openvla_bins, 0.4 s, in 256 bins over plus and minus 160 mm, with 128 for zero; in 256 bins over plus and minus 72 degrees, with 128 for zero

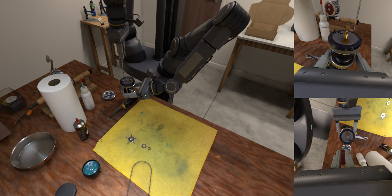R -107 -184 697, 1 73 69, -22 67 -71, 11. L -88 -39 799, -91 7 42, 27 -66 70, 69. Base. Camera 594, 0 -73 -69

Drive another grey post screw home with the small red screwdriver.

127 127 129 126 61 65 0 128 128 128 128 128 128 138 128 128 128
